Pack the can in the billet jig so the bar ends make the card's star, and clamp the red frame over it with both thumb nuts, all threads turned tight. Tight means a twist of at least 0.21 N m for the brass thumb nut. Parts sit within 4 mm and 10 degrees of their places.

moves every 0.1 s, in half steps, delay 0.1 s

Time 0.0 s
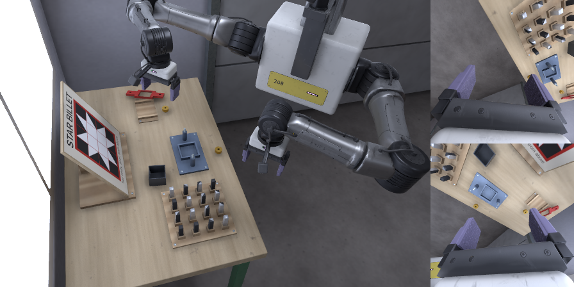C547 R472681469500600500411500545094e450648547 L550692409500600500411500545094e627658383

hold
B500500496
B500501486
B500502472
B500503458
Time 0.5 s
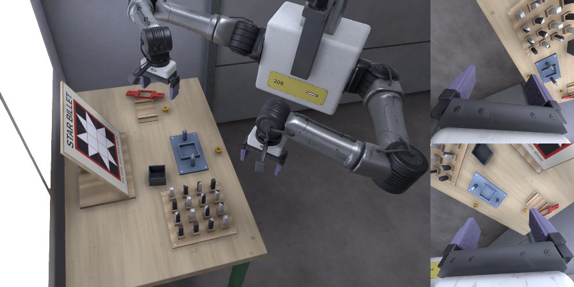C547 R471681474500600500412500548094e452648552 L547692410500600500412500548094e623658382

B500503445
B500504435
B499504427
B499504423
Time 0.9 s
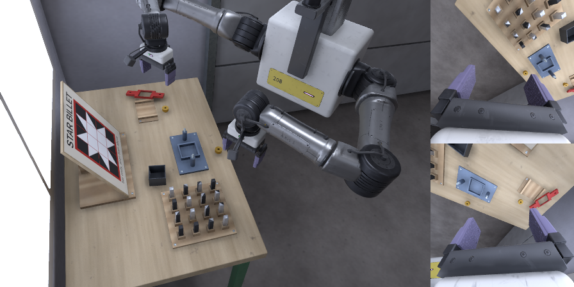C547 R468681496500600500422500563094e463648577 L531692420500600500422500563094e601658379

B499505422
B499505423
B499504428
B499503434
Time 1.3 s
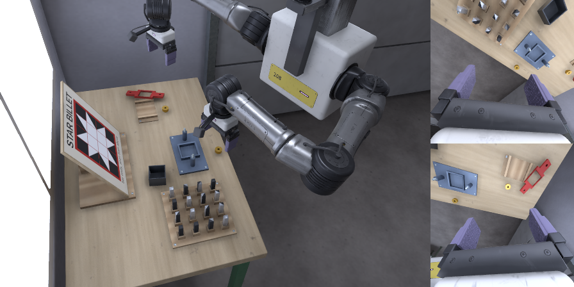C547 R470681524500600500438500578094e483648604 L515692436500600500438500578094e574658381

B498503444
B498503456
B499502469
B500501484
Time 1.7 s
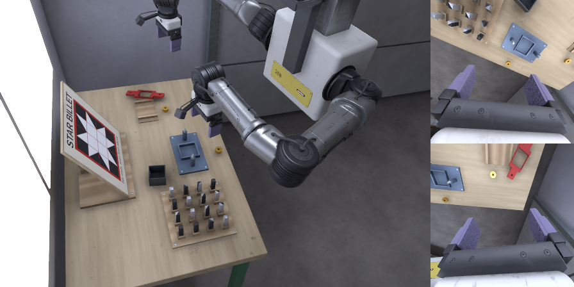C547 R474681541500600500448500586094e496648617 L508692448500600500448500586094e561658385

hold
hold
hold
hold
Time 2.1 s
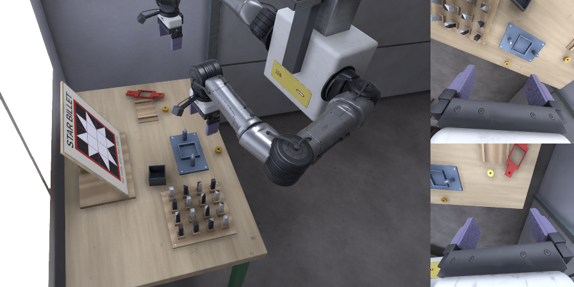C547 R475681542500600500450500586094e499648619 L507692449500600500450500586094e557658386

hold
R498510477500502500482 L508508478500504500460
R498524451500506500500 L518516455500508500460
R497542415500508500500 L529528422500514500460
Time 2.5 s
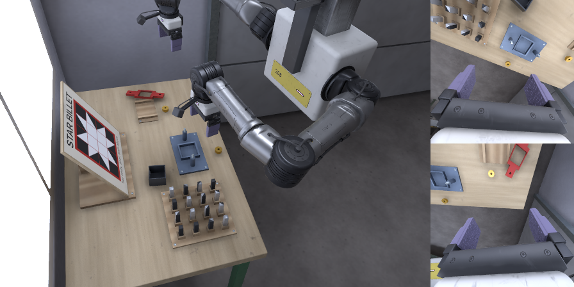C547 R474682540500600500451500587094e498648618 L508693446500600500451500587093e558659385

R497552394500512500500 L537536400500518500460
R495558381500512500500e437466392 L542542385500520500460
R495558378499514502500e441474385 L545542385500520500460
R496560377497514500500e446484379 L543542384500522500462
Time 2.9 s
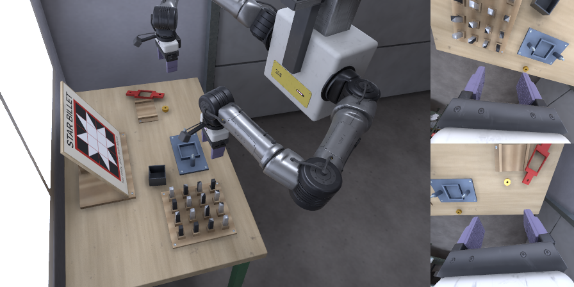C547 R473694515500600501459499591076e484640595 L517701423500600500465500594053e578666370

R496560377497514500500e453494374 L545542385500522500500
R494560376499512502500e460502369 L545542382498522499500
R496558377500512500500e467514370 L545542385498520499500
R494560376500514500500e476520370 L543542384500520500500
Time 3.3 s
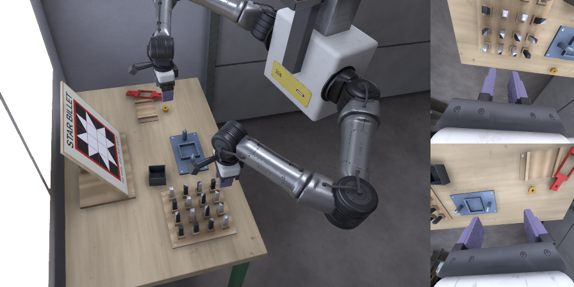C547 R472707490500600501468499595076e475640569 L525710399500600500480500598024e598670362

R493558377499514502500e486524371 L543542387500522500500
R493560377499514502500e494532370 L543542387499522502500
R493560377499514502500e501542374 L541540392499520502500
R493560377499514502500e510550376 L530536420500514500500
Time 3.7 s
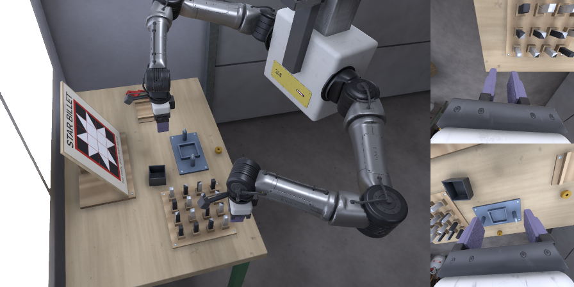C547 R471719465500600501477499597076e473647542 L534719376500600500495500600024e614672359

R495560378499512502500e520552377 L519532451500510500500
R494568386497512500500e528558383 L508520478
R495572403497510500500
R496570438499508502500
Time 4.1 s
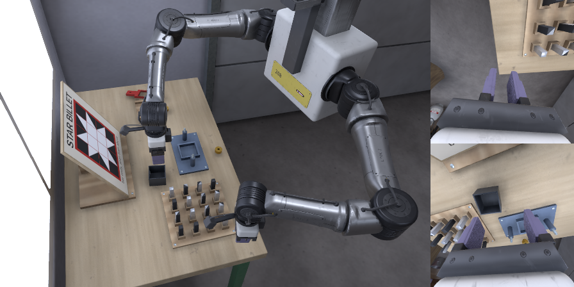C547 R470733442501600500486500599076e478659518 L537723369500600501499499600024e618673359

R497558470
R495534493
hold
hold
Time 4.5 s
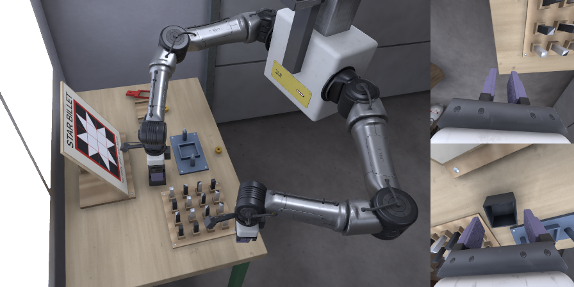C547 R469741438500600500488500599076e480665513 L537723369500600500499500600024e618673359

R500500500 L500500500
hold
hold
hold
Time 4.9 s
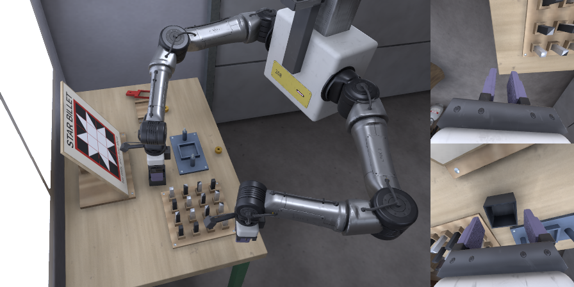C547 R469741438500600500487500599076e480665513 L537723369500600500499500600024e618673359

hold
R500510500
R499520502
R500526500
R500524500
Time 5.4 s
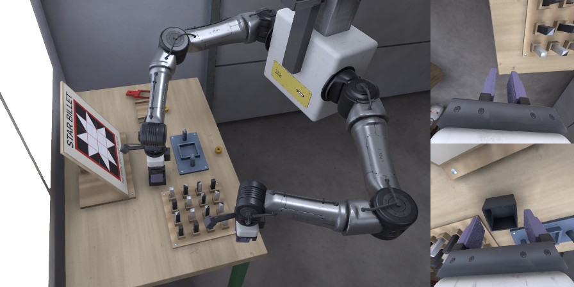C547 R469744438500600500487500599076e480667513 L537723369500600500499500600024e618673359

R500524500
R499522502
R500514500
R500506500
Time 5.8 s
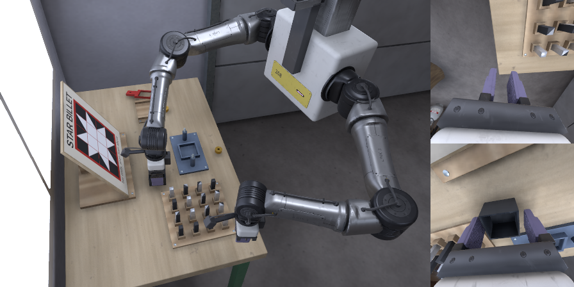C547 R469748438500600500487500599076e480670512 L537723369500600500499500600024e618673359

hold
R500500500500500500460
R500500500500500500460
R500500500500500500460
hold
R500500500500500500460
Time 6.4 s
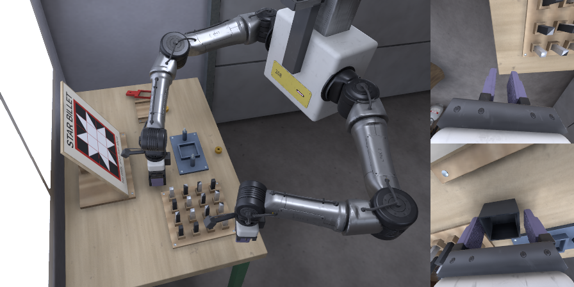C547 R469748438500600500487500599070e480670512 L537723369500600500499500600024e618673359

R500500500500500500460
R500500500500500500460
R500500500500500500490
R500500500500500500490
R500500500500500500490
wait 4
R500476500e499476502
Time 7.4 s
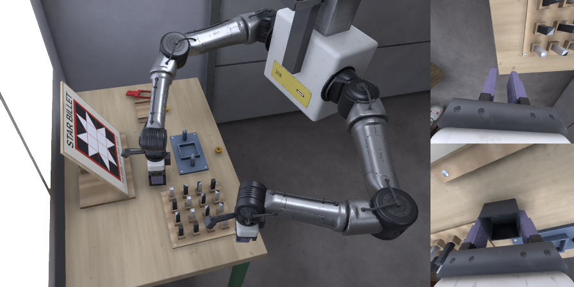C547 R469748438500600500487500599058e480670512 L537723369500600500499500600024e618673359

R502450504
R509416514500498500500
R525402532501496498500
R548414558500492500500e477428565
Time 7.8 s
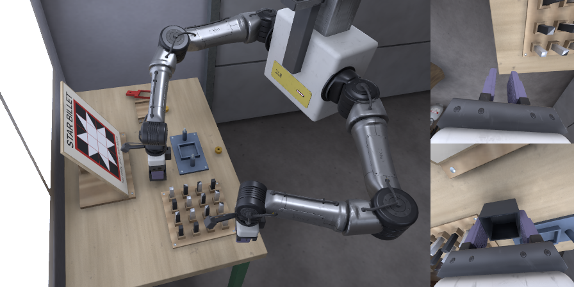C547 R471737440500600500486500599058e478660517 L537723369500600500499500600024e618673359

R566444579500488500500e478436577
R579474595501486498500e480454581
R582496598501486498500e485468572
R574526589501488498500
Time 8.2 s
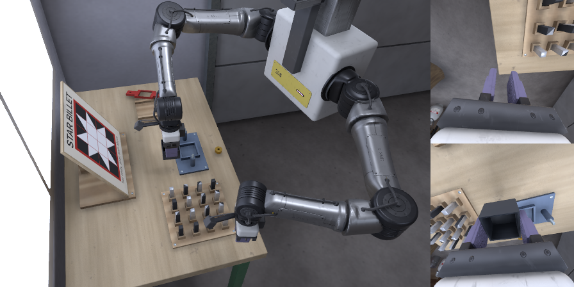C547 R485727456500600500479500598058e474650533 L537723369500600500499500600024e618673359

R562552572501490498500
R538562544
R518552519
R505530504 L498500499
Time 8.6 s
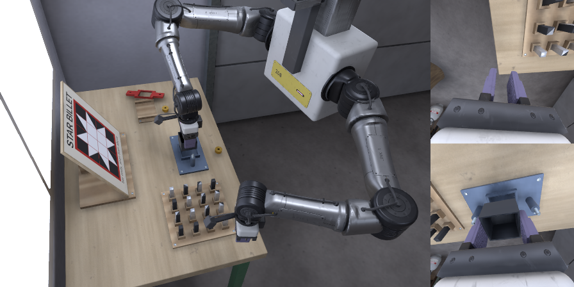C547 R495737469500600501473499596058e472654537 L537723369500600500499500600024e618673359

R500510500
hold
hold
hold
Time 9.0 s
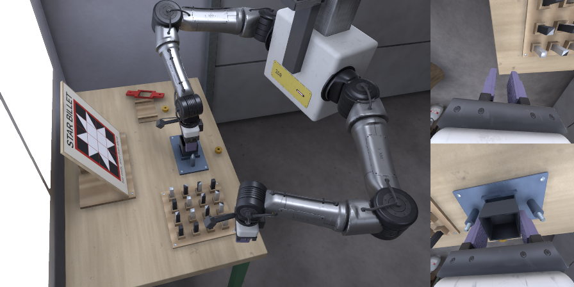C547 R496740469500600501473500596058e472655537 L537723369500600500499500600024e618673359

R500500500
R499502502
R499504502
R497506500
R498510499
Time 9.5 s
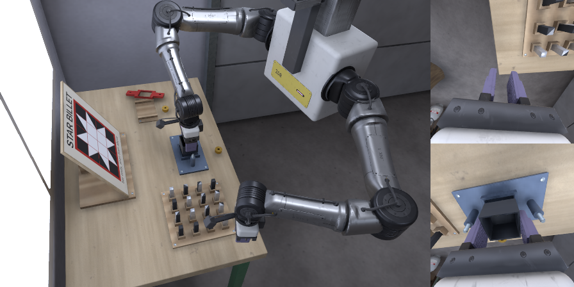C547 R495741469500600501473500596058e472656537 L537723369500600500499500600024e618673359

R500510500
R500510500
R500510500
R500510500e500502497
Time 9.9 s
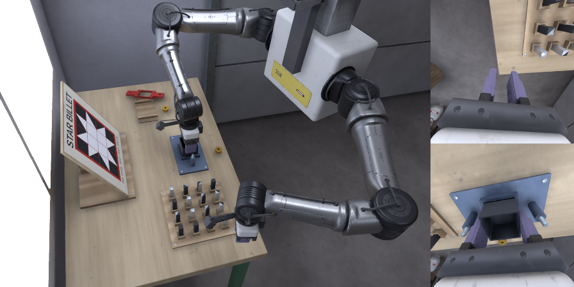C547 R495743469500600500473500596058e472658537 L537723369500600500499500600024e618673359

R500510500498500499500e501502496
R500510500
R500510500
R500506500
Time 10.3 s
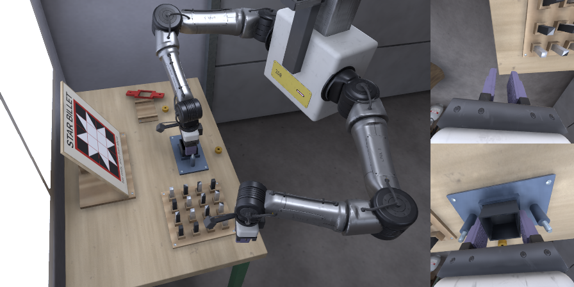C547 R495746469501600500473500596058e472659536 L537723369500600500499500600024e618673359

hold
hold
R500498500500500500500
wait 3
R500500500500500500512
hold
hold
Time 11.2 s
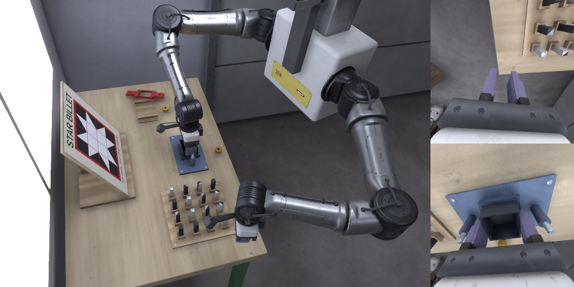C547 R496746469500600500473500596058e472659536 L537723369500600500499500600024e618673359

hold
hold
hold
R500498500
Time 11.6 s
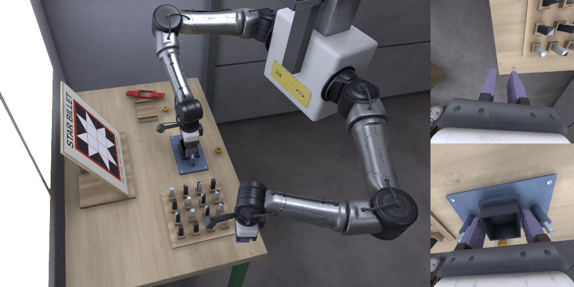C547 R496746469500600500473500596070e472659536 L537723369500600500499500600024e618673359

R500484500 L494504516500498500500
R499464502 L487508539500494500500
R493432508 L475512574500490500500
R487406518500502500524e502438537 L467518599500488500500
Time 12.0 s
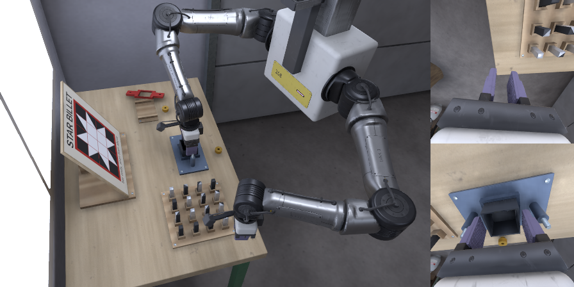C547 R495741469500600500473500596070e472654538 L535724374500600500496500600024e614674360

R472402542500506500500 L459522613500486500500
R456418565501510498500 L458522618500484500500
R444448589501512498500 L460522622500484500500e415518521
R436474601500514500500 L460522622500486500500
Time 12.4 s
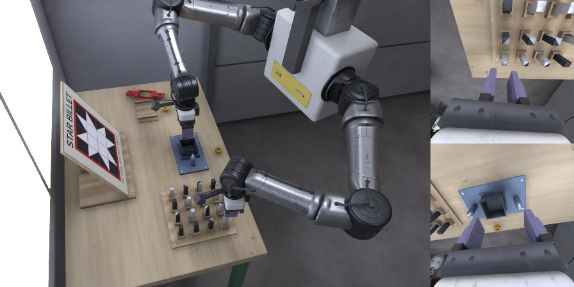C547 R489723479500600500478500598086e473644556 L527728397500600500486500599024e599679363

R433492607500516500500e511502618 L460520619500486500500
R432500605500516500500e516508612 L462520613500486500500
R432502605502514501500e523508608 L471522588500488500500
R431502607502514501500 L480524557500492500500
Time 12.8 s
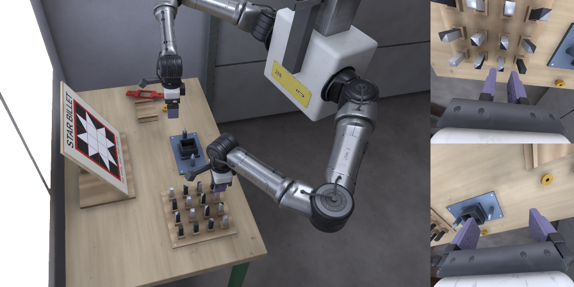C547 R475721500500600499489501599094e476645580 L519733421500600499476501597024e581683370

R432500605500514500500e533530606 L493518526
R433500604500516500500e535542600 L498508509
R433502604500516500500e537534585
R433502604502516501500
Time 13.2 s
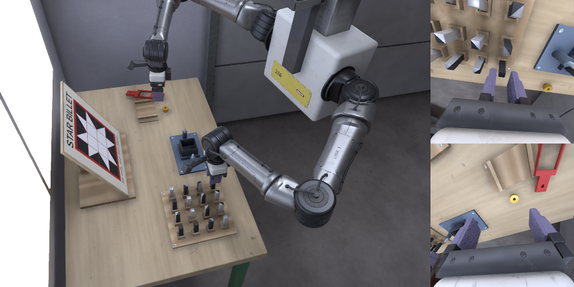C547 R461721523500600499499501600094e483652600 L518736426500600499473501596024e578685372

R432500602502516501500
R436500598502514501500
R450506576500510500500
R467514550500506500500
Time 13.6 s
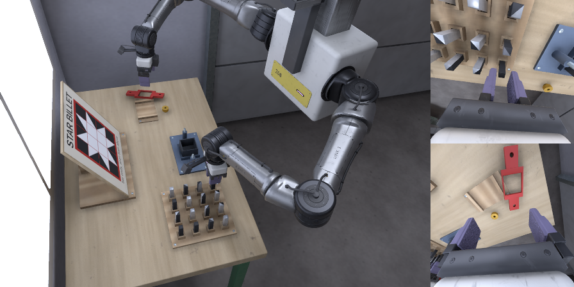C547 R448721543500600500509500600094e491656612 L518736426500600499474500596024e579685372

R483512522500504500500
R493506508
hold
R500500500502500501500
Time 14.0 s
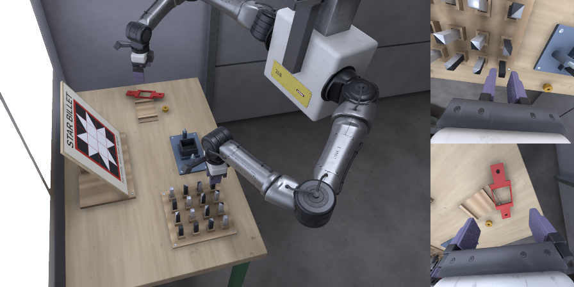C547 R445723548500600499512501599094e491657613 L518736426500600499474501596024e579685372

hold
hold
L501510498
L502520501
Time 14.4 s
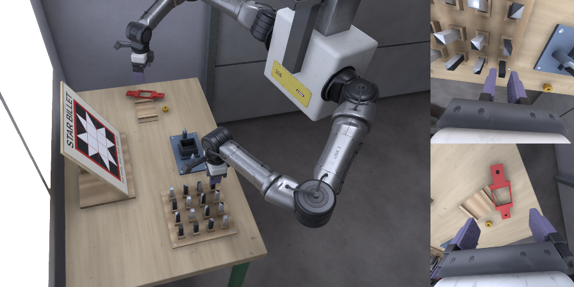C547 R445723548500600500512500599094e491657613 L518736426500600499474501596024e579685372

L502520501
L502514501502500501486
hold
hold
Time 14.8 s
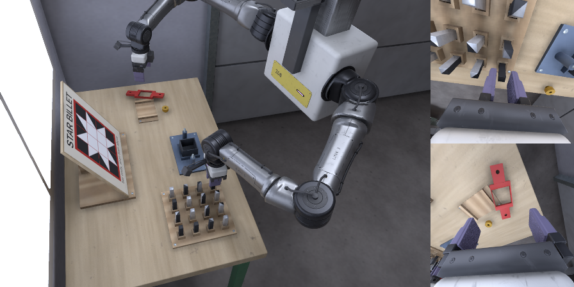C547 R445723548500600500512500599094e491657613 L518740427500600500474500596024e579687372

hold
hold
hold
L500496500500500500497
L500476500
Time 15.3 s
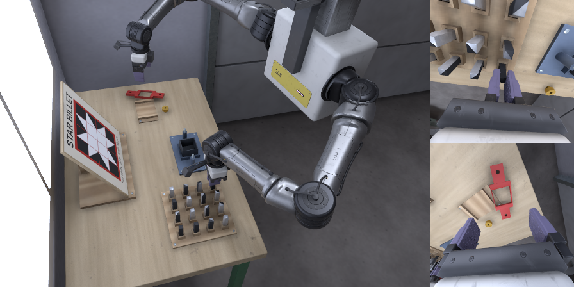C547 R445723548500600500512500599094e491657613 L518740426499600500474500596012e579687372

L499450502
L492420509
L482404524
L460418555
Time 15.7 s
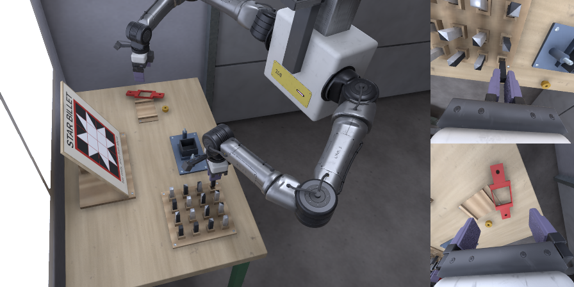C547 R445723548500600500512500599094e491657613 L517728428499600500473500596012e576681373

L439450582e409472556
Re498494496 L427480601
L426492606
L429498603
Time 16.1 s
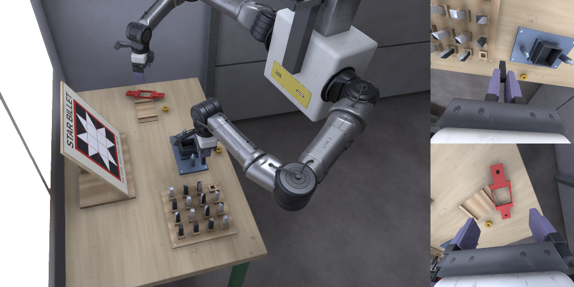C547 R445723548500600500512500599094e491656612 L505718445500600500474500596012e557677386

L433502595500500500500
L449512570
L467520543
L487516518
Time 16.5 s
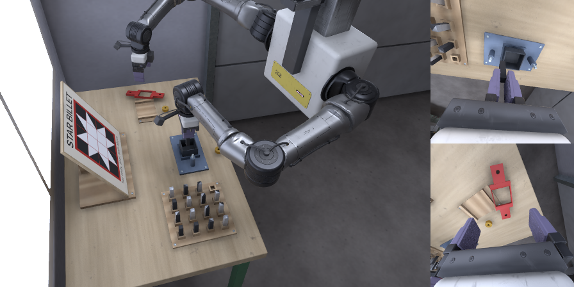C547 R445723548500600500512500599094e491656612 L493720462500600500474500596012e546678401

hold
hold
hold
hold
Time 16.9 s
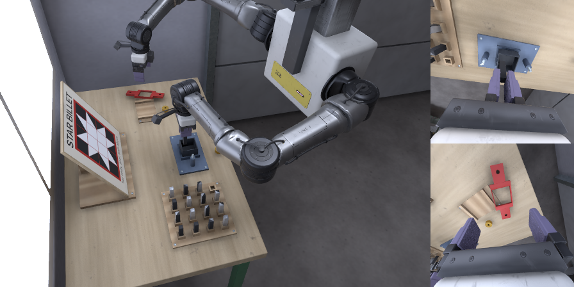C547 R445723548500600500512500599094e491656612 L492721464500600500474500596012e545679401

L500514500
L503528500
L503540500
L502544501
L500548500
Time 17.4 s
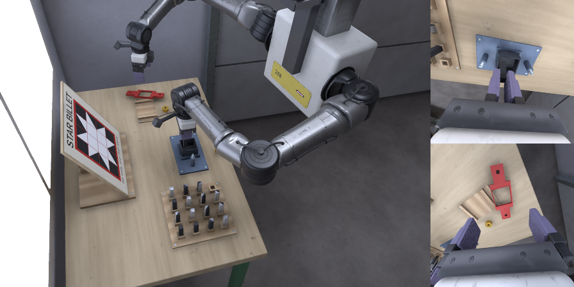C547 R445723548500600500512500599094e491656612 L492727464500600500474500596012e546683402

L500546500e503516503
L497534495e504514501
L497522492e503508500
L497510495
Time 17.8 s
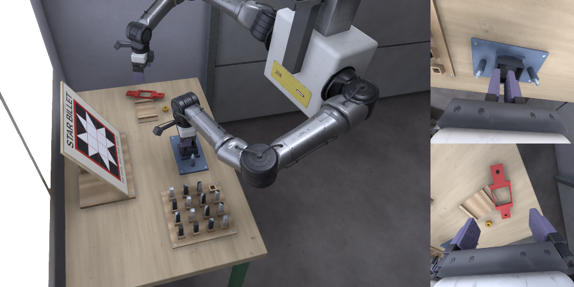C547 R445723548500600500512500599094e491656612 L492735463500600500473500596012e547686402

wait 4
L498498499
hold
hold
L498498499500498500511
hold
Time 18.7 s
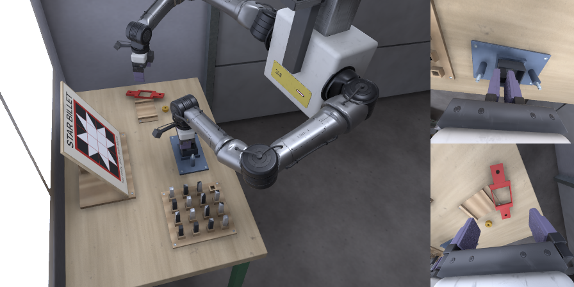C547 R445723548500600500512500599094e491656612 L492736463500600500473500596012e547686402

L498500499500500500500
hold
hold
hold
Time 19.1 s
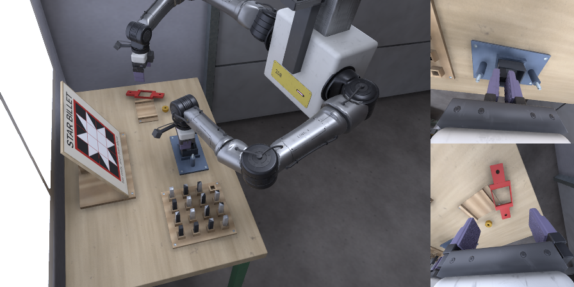C547 R445723548500600500512500599094e491656612 L492736463500600500473500596018e547686402

L503488497
L505470491
L512464465
L528478426
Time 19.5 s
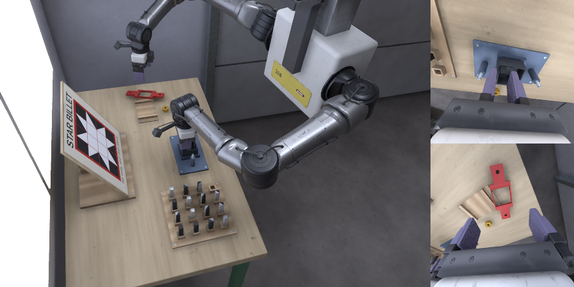C547 R445723548500600500512500599094e491656612 L492733462500600500473500596023e547685401

L542494394
L549500380e577490415
L546502384
L542504385
